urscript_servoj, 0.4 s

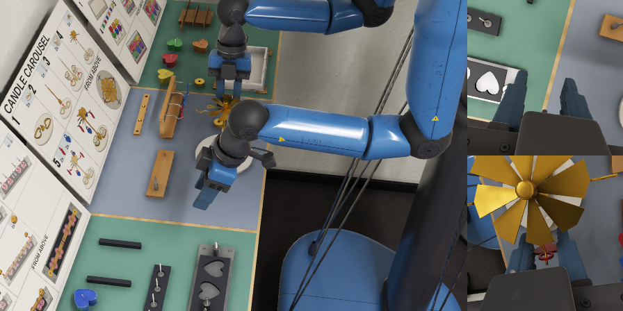R joints -16 0 99 15 -94 -72, 421 -59 941, 0 26 -97, 100 0 0, 28. L joints 5 -13 112 0 -76 0, 436 246 952, 38 3 -92, 8 -100 0, 40. Torso joints 845. Base. Camera 296 1131 1954, 6 -71 -70, -99 -12 3
servoj([-0.2817, -0.0021, 1.7219, 0.2545, -1.6465, -1.2587]) # right
rq_move(180) # right
servoj([0.0885, -0.2322, 1.9541, 0.0055, -1.3314, -0.0047]) # left
rq_move(147) # left
set_torso([0.845])
set_base([0.000, 0.000, 0.0000])

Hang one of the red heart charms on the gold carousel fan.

servoj([-0.2946, 0.0046, 1.6979, 0.2532, -1.6272, -1.2506]) # right
rq_move(147) # right
set_base([0.000, 0.000, 0.0002])
